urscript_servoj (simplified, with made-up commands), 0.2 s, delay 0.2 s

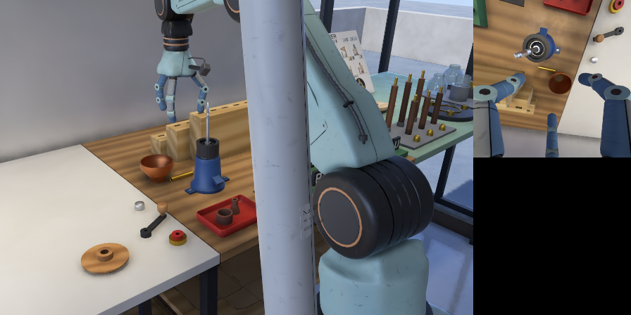R joints 8 31 64 2 76 -81, 572 -83 206, -1 0 -100, 30 95 0, 94, tips 0 -56 147, 48 27 147, -47 27 147. Torso joints 190. Base. Camera -306 468 552, 69 -59 -42, -64 -77 3
servoj([0.1466, 0.5364, 1.1157, 0.0273, 1.3180, -1.4124])
rq_move(86)
set_thumb([0.000, -0.056, 0.147])
set_index([0.048, 0.027, 0.147])
set_middle([-0.047, 0.027, 0.147])
set_torso([0.190])
set_base([0.000, 0.000, 0.0000])

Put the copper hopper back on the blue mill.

servoj([0.0742, 0.7279, 1.0258, 0.0098, 1.2082, -1.3460])
rq_move(84)
set_index([0.049, 0.028, 0.147])
set_middle([-0.048, 0.028, 0.147])
